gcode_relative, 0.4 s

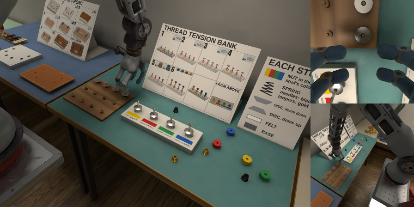R 701 38 80, -1 13 -99, 100 1 -1, 38, tips 18 -27 131, 18 27 131, -18 28 131, -18 -27 131. Base. Camera 120 -429 575, 68 40 -62, 55 -84 6

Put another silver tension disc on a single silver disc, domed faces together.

G91 G1 X2.1 Y6.6 Z-21.3 A-5.9 B-0.1 C0.1 S38.5
